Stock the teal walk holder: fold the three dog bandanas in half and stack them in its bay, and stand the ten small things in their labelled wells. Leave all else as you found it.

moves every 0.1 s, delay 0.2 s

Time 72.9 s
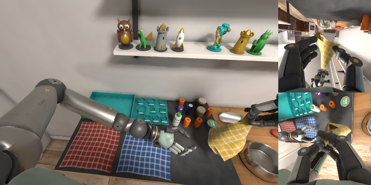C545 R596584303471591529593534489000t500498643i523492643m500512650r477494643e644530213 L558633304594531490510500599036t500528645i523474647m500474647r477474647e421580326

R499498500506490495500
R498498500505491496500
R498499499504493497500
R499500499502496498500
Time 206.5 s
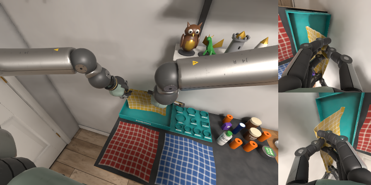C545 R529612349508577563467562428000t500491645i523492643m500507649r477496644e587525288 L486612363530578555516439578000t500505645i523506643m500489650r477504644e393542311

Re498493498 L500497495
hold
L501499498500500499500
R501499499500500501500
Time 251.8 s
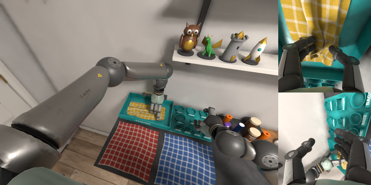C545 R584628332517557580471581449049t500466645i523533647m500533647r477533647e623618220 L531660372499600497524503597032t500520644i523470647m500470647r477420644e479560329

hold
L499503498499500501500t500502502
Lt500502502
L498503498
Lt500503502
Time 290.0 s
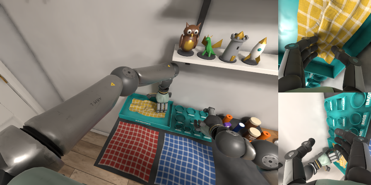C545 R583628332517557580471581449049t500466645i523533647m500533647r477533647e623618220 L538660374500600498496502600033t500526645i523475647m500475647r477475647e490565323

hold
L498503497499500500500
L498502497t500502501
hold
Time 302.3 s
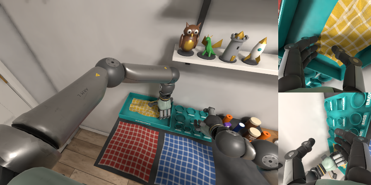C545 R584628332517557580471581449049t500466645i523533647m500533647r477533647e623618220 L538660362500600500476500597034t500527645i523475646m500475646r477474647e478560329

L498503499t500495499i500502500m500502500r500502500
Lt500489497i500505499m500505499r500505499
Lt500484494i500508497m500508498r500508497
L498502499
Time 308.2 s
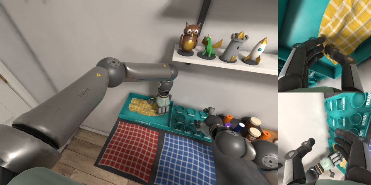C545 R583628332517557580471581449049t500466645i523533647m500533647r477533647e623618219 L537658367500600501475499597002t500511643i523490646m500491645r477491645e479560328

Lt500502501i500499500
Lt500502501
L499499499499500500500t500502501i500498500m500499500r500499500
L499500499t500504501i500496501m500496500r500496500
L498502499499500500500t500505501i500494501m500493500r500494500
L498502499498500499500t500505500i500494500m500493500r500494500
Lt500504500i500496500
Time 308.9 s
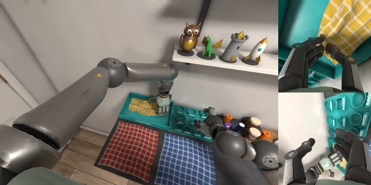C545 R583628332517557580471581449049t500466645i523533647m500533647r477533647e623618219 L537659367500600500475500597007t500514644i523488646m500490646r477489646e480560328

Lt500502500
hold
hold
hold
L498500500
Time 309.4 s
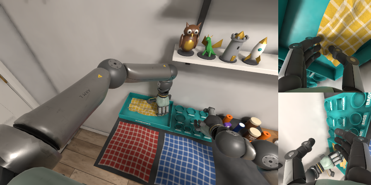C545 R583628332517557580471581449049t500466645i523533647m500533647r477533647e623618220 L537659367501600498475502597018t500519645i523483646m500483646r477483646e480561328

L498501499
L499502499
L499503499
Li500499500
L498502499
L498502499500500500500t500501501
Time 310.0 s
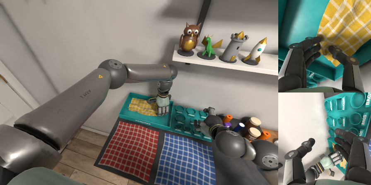C545 R583628332517557580471581449049t500466645i523533647m500533647r477533647e623618220 L537660367501600498475502597018t500519644i523483646m500483646r477483646e481561328

Li500499501
Lt500502501i500499501
hold
Lt500502501
Li500498501
Li500494500
Li500492501
hold
Li500491501
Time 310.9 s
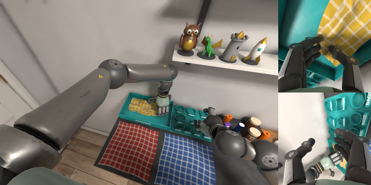C545 R584628332517557580471581449049t500466645i523533647m500533647r477533647e623618220 L537660367500600498475502597018t500518645i523482646m500483646r477483646e481561328

Li500491501
hold
Li500491501
Li500491501
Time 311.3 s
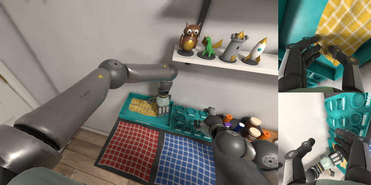C545 R583628332517557580471581449049t500466645i523533647m500533647r477533647e623618220 L537660367501600498476502597018t500518645i523476646m500483646r477483646e481561328

Li500491501
Li500491501
Li500491500
hold
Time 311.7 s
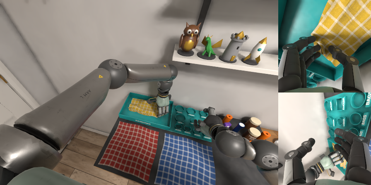C545 R583628332517557580471581449049t500466645i523533647m500533647r477533647e623618220 L537660367500600498476502597018t500518645i523469647m500482646r477483646e481561328

Li500492500
Li500493500
Li500490500m500496500
Li500490500
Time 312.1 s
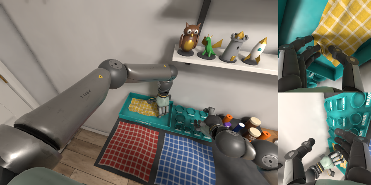C545 R583628332517557580471581449049t500466645i523533647m500533647r477533647e623618220 L537660367501600498476502597018t500518645i523461647m500482646r477483646e481561328

hold
Li500495500
Li500496500
Li500497501
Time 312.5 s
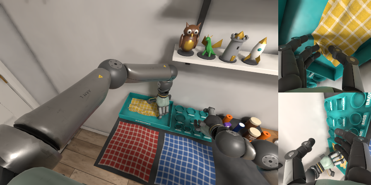C545 R584628332517557580471581449049t500466645i523533647m500533647r477533647e623618220 L537660367501600499475501597021t500518645i523451647m500479646r477483646e480561328

Li500497501
hold
Li500497500
Li500497500
Li500497500
Li500497500
Li500497500
L499499499500499500500i500497500
L499500499500498500500i500497500
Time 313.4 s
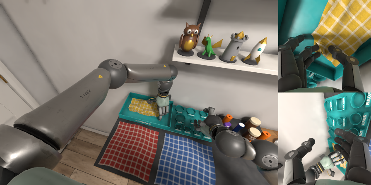C545 R584628332517557580471581449049t500466645i523533647m500533647r477533647e623618220 L537660367501600499475501597022t500518645i523443648m500479646r477483646e480561328

L499500499499495500500i500497500
L499500499499491500500
L500500499500489500500i500497500
L500500499500488500500
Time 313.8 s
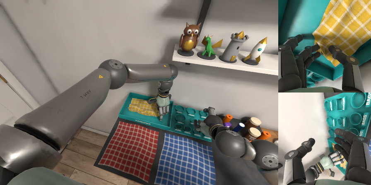C545 R583628332517557580471581449049t500466645i523533647m500533647r477533647e623618220 L537659367500600498470502595023t500519645i523439648m500479646r477483646e481561328

L500500499500488499500i500497500
L499500499500491499500i500497500
L499500499500495500500
Li500497500
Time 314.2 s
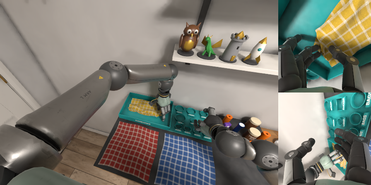C545 R583628332517557580471581449049t500466645i523533647m500533647r477533647e623618220 L538659367501600499454502589023t500519645i523436648m500479646r477483646e481563327

hold
Li500497499
L498500499i500497499
Li500497499m500504501
Li500498500m500506499
Li500498500m500507499
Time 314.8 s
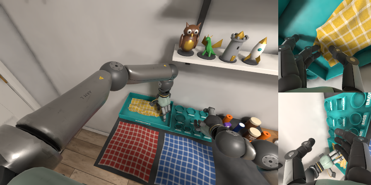C545 R583628332517557580471581449049t500466645i523533647m500533647r477533647e623618220 L538659367501600499451502587023t500519645i523431647m500479646r477483646e481563327

Li500498500m500507498
Li500497500m500507499
Lm500506499
Lm500506499
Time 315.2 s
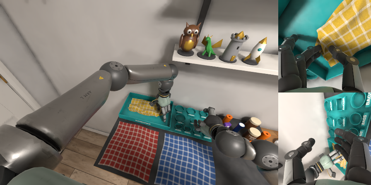C545 R583628332517557580471581449049t500466645i523533647m500533647r477533647e623618220 L538659367501600499451502587016t500519645i523428647m500486645r477483646e481563327

Lm500507498
Lm500507498
hold
hold
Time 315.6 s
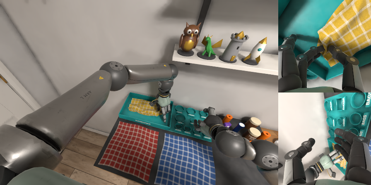C545 R583628332517557580471581449049t500466645i523533647m500533647r477533647e623618220 L538659367501600499451502587008t500519645i523426647m500493644r477483646e481563327

hold
L500500500
L501499500
hold
hold
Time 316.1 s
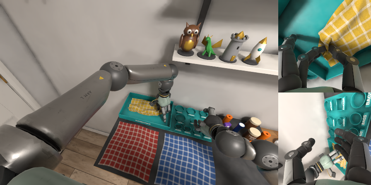C545 R583628332517557580471581449049t500466645i523533647m500533647r477533647e623618220 L538660368501600499451502587005t500519645i523426647m500497643r477483646e482563327

hold
Lt500487496i500497498m500509495
Lt500485494i500500499
Lt500485494m500508495
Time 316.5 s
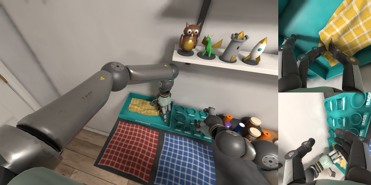C545 R583628332517557580471581449049t500466645i523533647m500533647r477533647e623618220 L539659368501600498451502587005t500520645i523426647m500497643r477483646e482563327

Lt500485494i500503501
Li500504501
Li500504501
Lt500486494m500509495
Li500503500
Lt500486494i500503500m500509495
Lt500486494i500504500m500509495
Li500504501m500509496
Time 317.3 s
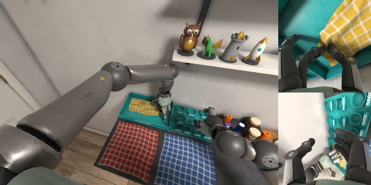C545 R583628332517557580471581449049t500466645i523533647m500533647r477533647e623618219 L539659368501600498451502587000t500513644i523432647m500495642r477483646e482563327

Lt500486494i500505501m500509496
L498499499500499500500i500505501m500509496
L498498499500498499500t500486494
L498497499499497499500i500503500m500509496
L496495499498496499500t500486494i500503500m500509496
L495494499498495499500m500509496
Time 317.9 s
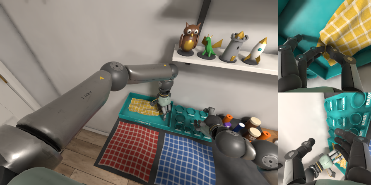C545 R583628332517557580471581449049t500466645i523533647m500533647r477533647e623618220 L539659368502600498450502586000t500511644i523438648m500493642r477483646e482563327

L494494500498493499500t500486493i500503499
L494494500498492498500t500486493m500509496e495497503
L494495500498491497500t500486493i500503500m500509496e491495504
L494495499497491497500t500486493i500504500m500509496e491497503
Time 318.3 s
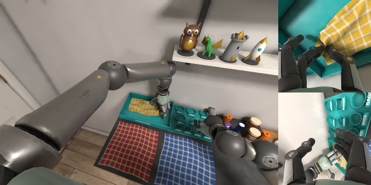C545 R583628332517557580471581449049t500466645i523533647m500533647r477533647e623618219 L537657368503600495442506581000t500509643i523442648m500492642r477483646e480563328

L493495500496491497500t500486493m500509496
L493495500496492497500t500486493m500509496
L493496500497492497500i500503499m500509496
L494497499497492496500m500509496
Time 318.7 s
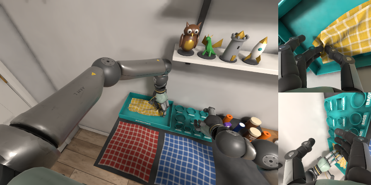C545 R583628332517557580471581449049t500466645i523533647m500533647r477533647e623618220 L535655368509599491432512572000t500508643i523446648m500490642r477483646e475561330

L493497500497492497500i500503499m500509496
L493498500497493498500i500503499m500509496
L496499499498495498500i500502500m500509496
L497499499499497498500m500509496
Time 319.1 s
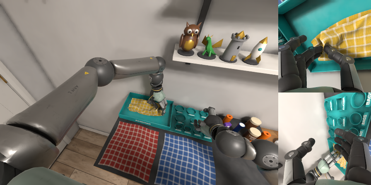C545 R583628332517557580471581449049t500466645i523533647m500533647r477533647e623618220 L533654369514598488425518563000t500506643i523449647m500489642r477483646e469562331

Lm500509496
hold
Lm500509496
hold
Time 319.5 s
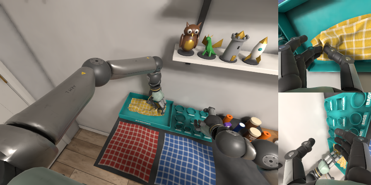C545 R583628332517557580471581449049t500466645i523533647m500533647r477533647e623618220 L532654369517598487423521560000t500505642i523451647m500488641r477483646e466562332

R498498499t500499500i500501500m500501500r500501500 Lm500509496
R496497498498499500500t500497500i500502500m500503500r500502500e481517510
R498498494497499500500e464527516 Lm500509496
R491495496497497501500i500502500m500502500r500502500e490502529 L498499499
R491497496497498501500e534458539 Lm500509496
R504501491495501500500e552433535
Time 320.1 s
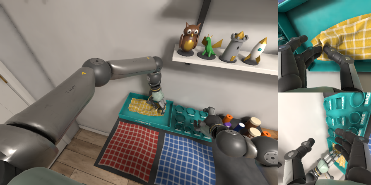C545 R583627331516559579471580447052t500464645i523534647m500534647r477534647e615624223 L532654369517598487423521560000t500505642i523451647m500487641r477483646e466562332

R509503489494501500500e542432526 Lm500509496
R507501489494501501500e532437519
R503500487493500501500e524440517 Lm500509496
R502499485491500501500e517442518 L498499499
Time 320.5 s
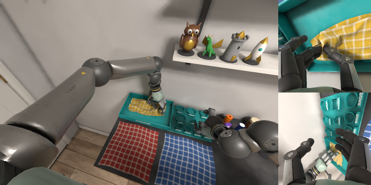C545 R582627328515563576472577442054t500463645i523535647m500535647r477535647e631602236 L532654369517598487423521560000t500504642i523451647m500487641r477483646e466562332

R501498484490499501500e511451513 Lm500509496
R501498482488499502500e507456509
R500498478486499502500e506459508
R500498476486498502500e502463503 Lm500509496
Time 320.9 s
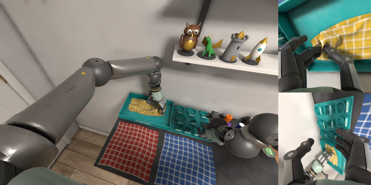C545 R584628322514571569471569434054t500463645i523535647m500535647r477535647e640578243 L532654369517598487423521560000t500504642i523451647m500487641r477483646e466562332

R499498477486498502500e502469501
R498498477486499502500e502475502
R498499477486499502500e500479501 Lm500509496e504501499
R498501477486499502500e499481501
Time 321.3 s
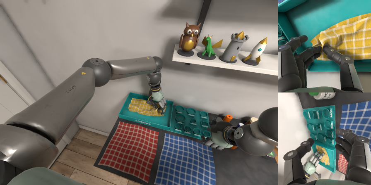C545 R584628312510584553470553421054t500463645i523535647m500535647r477535647e641561244 L532654369517598487423521560000t500504641i523451647m500486640r477483646e466562332

R498504477486500503500e498487501
R498504477486500503500e498488501 Lm500508496
R498506477486499503500e498488501
R497508476485499503500e497488503
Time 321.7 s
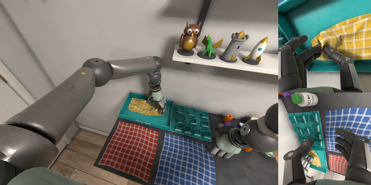C545 R584629302506594534469534411054t500463645i523535647m500535647r477535647e642553244 L532654369517598487423521560000t500503641i523451647m500486640r477483646e466562332

R496509477486499502500e496491506
R497508480488499502500e496492505
R497507482489500502500e498491504
R497506485491500502500e496491505
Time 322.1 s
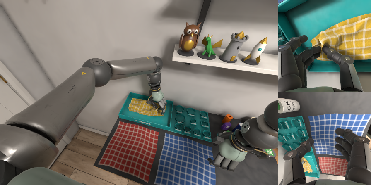C545 R583633291502599513469513406054t500463645i523535647m500535647r477535647e641548244 L532654369517598487423521560000t500503641i523451647m500485640r477483646e466563332

R498505488493500501500e497494505
R498502494e498498504
R498500497499500500500e499500502
hold
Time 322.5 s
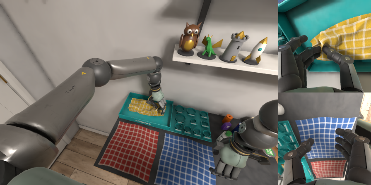C545 R583636285500600499469499405054t500463645i523535647m500535647r477535647e640544246 L532654369517598487423521560000t500503641i523451647m500485640r477483646e466563332

hold
R499499500
hold
hold
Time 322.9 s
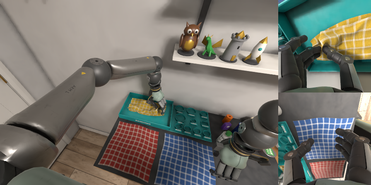C545 R582636284500600498469498405054t500463645i523535647m500535647r477535647e640544246 L532654369517598487423521560000t500503641i523451647m500485640r477483646e466562332

R498500500
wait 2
R499499499500501500500
R499499499500504500500e499494501
R499499499500506500500e497491502
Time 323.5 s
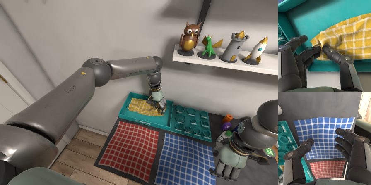C545 R582636284500600498469498405054t500463645i523535647m500535647r477535647e640544246 L532654369517598487423521560000t500503641i523451647m500485640r477483646e466562332

R499499499500508500500
R499499498500510500500e497492501
R499499499500511500500e495489503
R499499499500512499500
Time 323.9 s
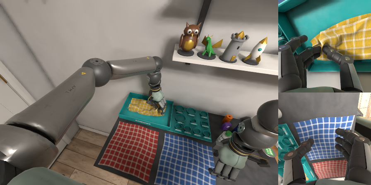C545 R582636284499600498461498408054t500463645i523535647m500535647r477535647e639542246 L532654369517598487423521560000t500503641i523451647m500485640r477483646e466563332

R499499498499512499500
R499499499500510500500
R499500499500509500500
R499500499500507500500
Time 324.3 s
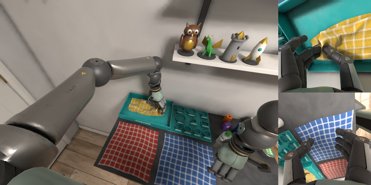C545 R582636284500600498446498416054t500463645i523535647m500535647r477535647e638539247 L532654369517598487423521560000t500503641i523451647m500485640r477483646e466563332

R499499499500505500500
hold
hold
hold
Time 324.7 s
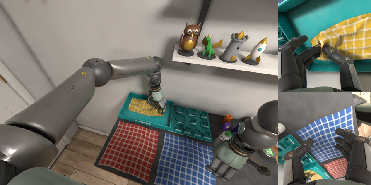C545 R582636284499600498436498423054t500463645i523535647m500535647r477535647e639540246 L532654369517598487423521560000t500503641i523451647m500485640r477483646e466563332

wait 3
R499499498
hold
hold
R499499500
hold
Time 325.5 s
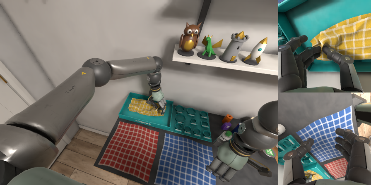C545 R582636284499600498436498423054t500463645i523535647m500535647r477535647e639540246 L532654369517598487423521560000t500503641i523451647m500485640r477483646e466563332

L498499499499500498500
L498499499497500496500
L498499499496500495500
L498500499495500494500
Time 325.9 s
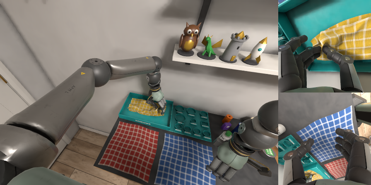C545 R582636284499600498436498423054t500463645i523535647m500535647r477535647e639540246 L532654369518598487423522560000t500503641i523451647m500485640r477483646e465563332

L498500499494500493500
R499499499 L498500499494500492500
L498499499494500492500
L497499500494500492500
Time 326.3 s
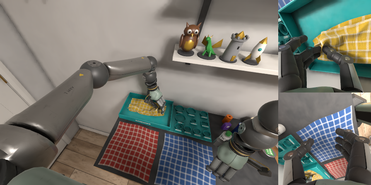C545 R582636284499600498436498423054t500463645i523535647m500535647r477535647e639540246 L532654369528594478426535557000t500503641i523451647m500485640r477483646e463565332

L498500499494500492500
L498500499494500492500
L498500499494500492500
L498500498494500492500
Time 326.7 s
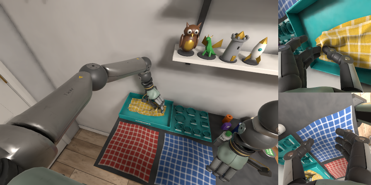C545 R582636284499600498436498423054t500463645i523535647m500535647r477535647e639540246 L532654369539587470431549553000t500503641i523451647m500485640r477483646e462568332

L498500498494500492500
L498500498494500493500
L498500498494500493500
L499499498494500492500
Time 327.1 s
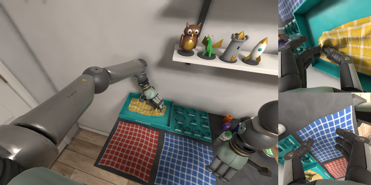C545 R582636284499600498436498423054t500463645i523535647m500535647r477535647e639540246 L532654369549579462438561548000t500503641i523451647m500485640r477483646e464570331

L499499498494500492500
L498500498494500493500
L497502500495499493500
L499500500500500500500
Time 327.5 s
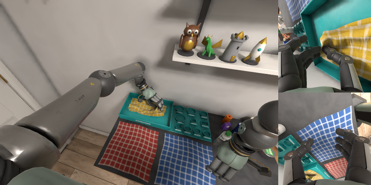C545 R582636284499600498436498423054t500463645i523535647m500535647r477535647e639540247 L532654370557569456445572542000t500502641i523451647m500485640r477483646e469573331

L499500500
hold
L499499500
hold
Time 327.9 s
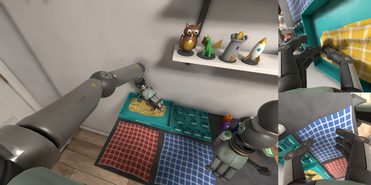C545 R583636284499600498436498423054t500463645i523535647m500535647r477535647e639540247 L532654370557569455445572542000t500502641i523451647m500485640r477483646e470574331

hold
L499499500501500500500
L499499500503500501500
L500500499505499502500
L500498497507500503500
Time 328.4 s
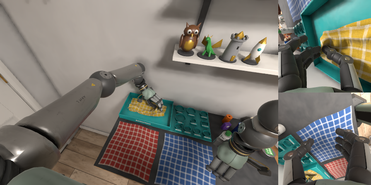C545 R583636284499600498436498423054t500463645i523535647m500535647r477535647e639540247 L532654369557569456445572543000t500502641i523451647m500485640r477483646e469574330

L498496496509500504500e472498505
L498495496510500504500e469497505
L498496497510500504500
L499498498510500504500
